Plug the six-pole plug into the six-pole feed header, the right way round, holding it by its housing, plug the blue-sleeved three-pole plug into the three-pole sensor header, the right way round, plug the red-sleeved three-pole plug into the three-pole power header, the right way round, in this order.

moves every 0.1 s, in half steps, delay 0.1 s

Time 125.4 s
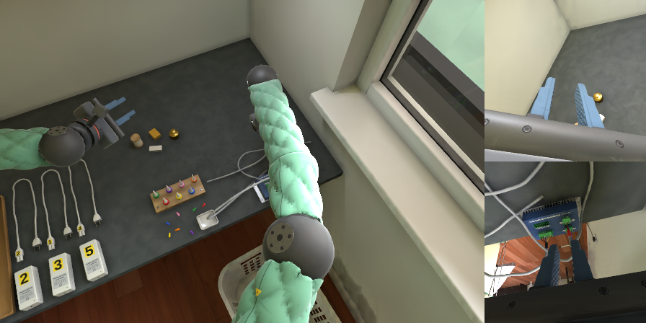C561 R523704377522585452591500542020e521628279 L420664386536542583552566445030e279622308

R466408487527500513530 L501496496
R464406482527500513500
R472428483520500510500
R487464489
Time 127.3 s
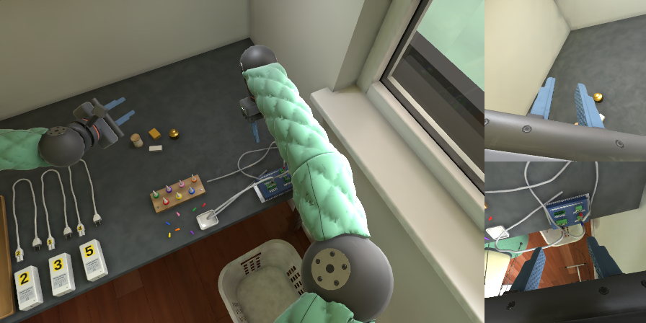C561 R515683374514595471591500542060e533608265 L420664386536542584552566445030e279622308

done
